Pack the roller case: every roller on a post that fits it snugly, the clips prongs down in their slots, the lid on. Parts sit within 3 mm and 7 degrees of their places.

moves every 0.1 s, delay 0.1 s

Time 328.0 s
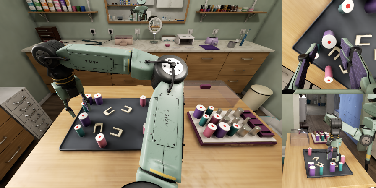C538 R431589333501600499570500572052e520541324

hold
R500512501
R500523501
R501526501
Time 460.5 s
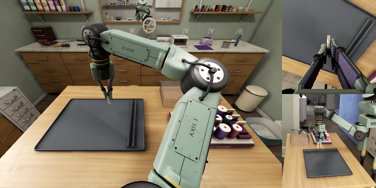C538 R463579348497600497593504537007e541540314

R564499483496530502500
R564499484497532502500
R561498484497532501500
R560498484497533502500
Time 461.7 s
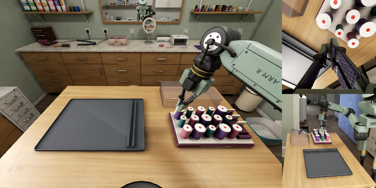C538 R543577328483598506552514416007e583545246

R564499484500522501500
R563499484501519501500e496501468
R563498485501517500500
R562498484501515500500
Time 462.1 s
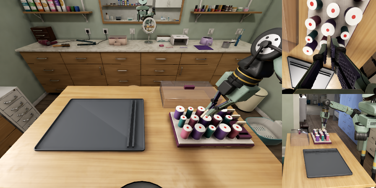C538 R571577321483598512523516404007e583547230

R563499484500513500500
R563501485500511500500
R560510486501510500500
R551521488501508499500
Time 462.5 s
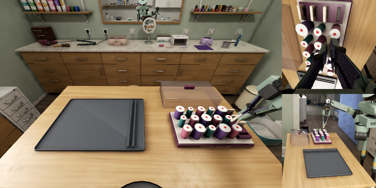C538 R597577314484597516504517401007e582548224

R532528492500505499500
R513529497
R502520501
hold
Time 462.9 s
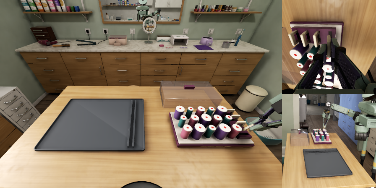C538 R609588311486597517498517401007e584554222

hold
hold
hold
R499503500
R499507500
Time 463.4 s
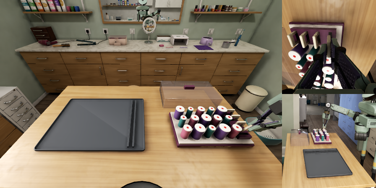C538 R609588312486598517498517401007e584555222

R500508500
R501507500
R502505499
R502502498
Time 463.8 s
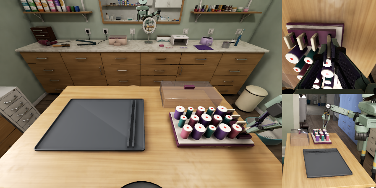C538 R609592312486598517498517401007e584556221

R502501499499500499500
R501502500498500498500
R499502502494500495500
R497503504491500493500
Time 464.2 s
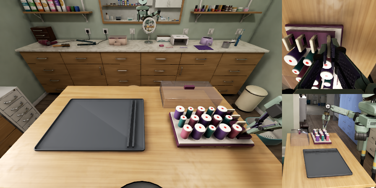C538 R609592312488598515499515401007e584556221

R496505505490499492500
R496506505490498492500
R497507503494499495500
R499508501498500498500
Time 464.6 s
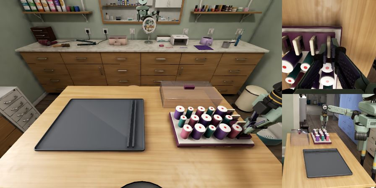C538 R608594314499600500501500400007e584551227

R500506500
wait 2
R500500500
hold
R500500500500500500511
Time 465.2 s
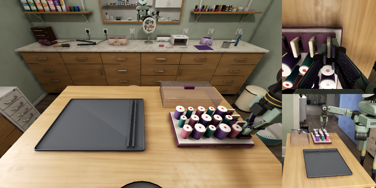C538 R608596314500600500501500400007e584551228

hold
hold
hold
hold
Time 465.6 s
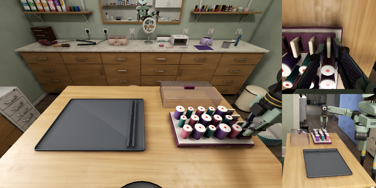C538 R608596314500600500501500400018e584551228

hold
R500487500
R499474502500500500518
R495462511
R489460522e499487527
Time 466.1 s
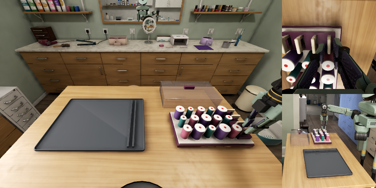C538 R607591314500600500501500400019e583548229

R481471538e501492538
R475488549
R472498555
R471500557500501500500
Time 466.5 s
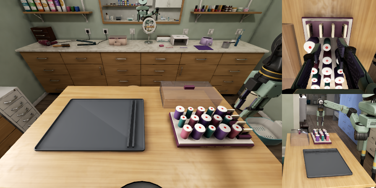C538 R600579328500600500501500400036e583544244

R472500556
R472500554
R472501554
R473501555
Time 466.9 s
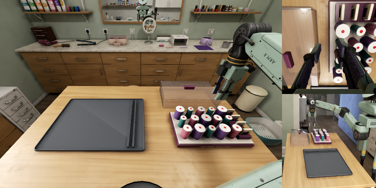C538 R588579353500600499500499400036e579542267

R472500557
R474501553501501499500
R479502542
R484502531
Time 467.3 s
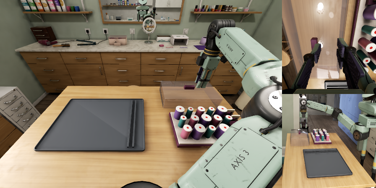C538 R576579376500600499500499400036e569543290

R493502517
hold
hold
hold
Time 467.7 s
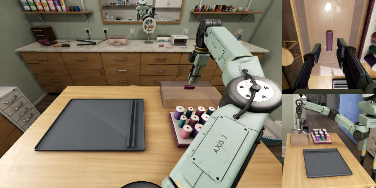C538 R572579384500600500499500400036e563544298

R498511499
R497522499
R498525499
R499521500
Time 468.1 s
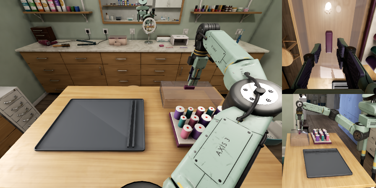C538 R571584384500600500499500400036e565546297

R499514499
R500507500500500500471
R500503500
R500502500
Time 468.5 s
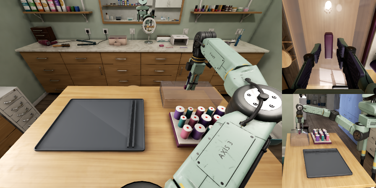C538 R571590384500600500499500400036e567548295

hold
hold
hold
hold
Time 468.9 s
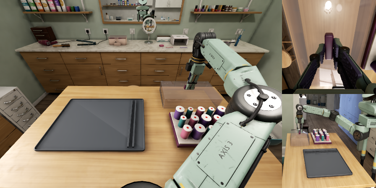C538 R571591384500600500499500400018e568548295

hold
R500487500
R500471500
R500452500
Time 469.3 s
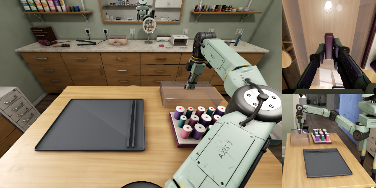C538 R571589384500600500499500400018e567548295

R500442497
R501446482
R504458464
R507477449
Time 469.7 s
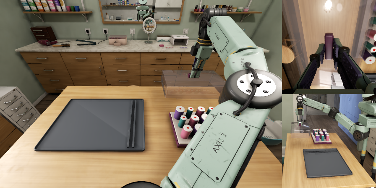C538 R571568381500600500499500400018e561538296

R507491439500499501500e533495440
R507499434499499501500e536512441
R507500434e533522446
R508500435e525519446
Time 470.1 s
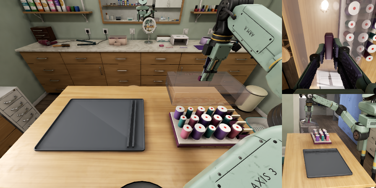C538 R574562357501600501500501400018e574536273

R508500437e517512446
R505501450
R503502464
R502502481
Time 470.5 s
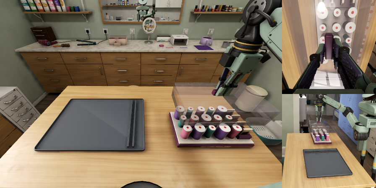C538 R577562332501600501500501400018e582542251

R501501494
hold
R500500500500499500500
hold
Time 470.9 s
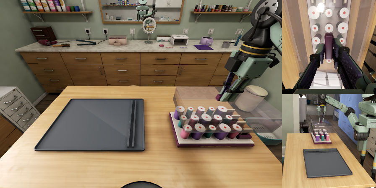C538 R577562327500600500500500400018e582543247

hold
R500510500e499498493
R500521500500501500500e499497488
R500528499e502504488
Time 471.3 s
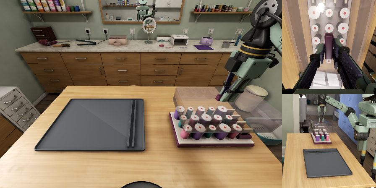C538 R577564327500600500501500400018e582542246

R500530499e505512491
R500531500
R500528500
R500520500
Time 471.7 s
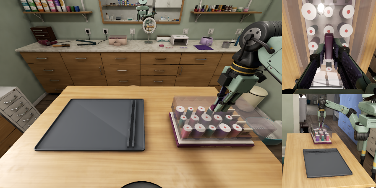C538 R577577327500600500500500400018e584546242

R499513500
R499510500
R500508500
R500505500
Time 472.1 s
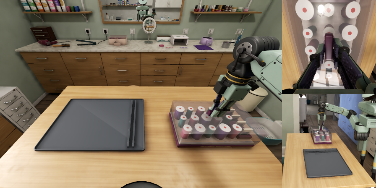C538 R577584327500600500500500400018e585550241

hold
hold
R501502500500500501522
hold
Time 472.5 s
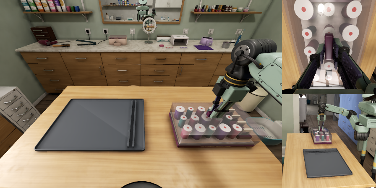C538 R577585327501600500500500400018e585550241

hold
hold
hold
hold
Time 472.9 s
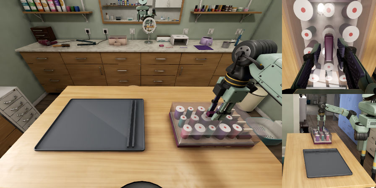C538 R577586327500600500500500400040e585551241

R500498500
R500488500
R499476499500500500540
R496465496
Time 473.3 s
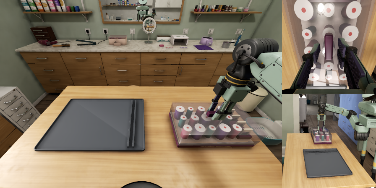C538 R577584327500600500500500400040e585550241

R491461490
R481469480
R472481470e497497481
R467490464e499504476
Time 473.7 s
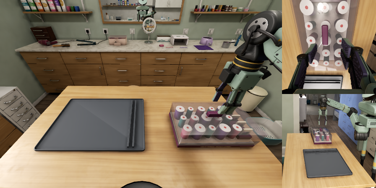C538 R573569322500600500500500400059e582542239

R468495465e498503475
R472497470
R479498478
R489500488
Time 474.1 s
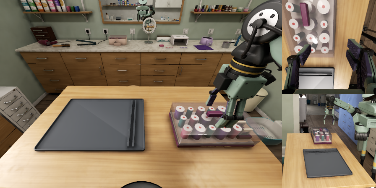C538 R560566308500600501500501400080e581543228

hold
hold
R500500500
hold
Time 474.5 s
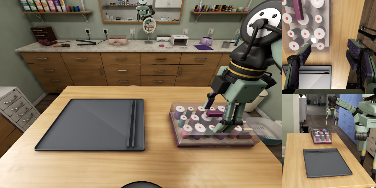C538 R557566305500600500500500400080e580543226

hold
hold
hold
hold
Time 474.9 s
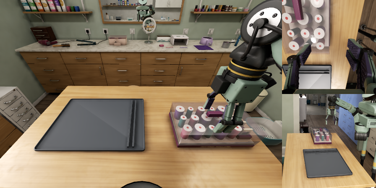C538 R557566305500600500500500400080e580543226

hold
hold
hold
hold
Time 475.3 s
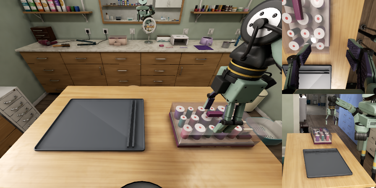C538 R557566305500600500500500400080e580543226

done
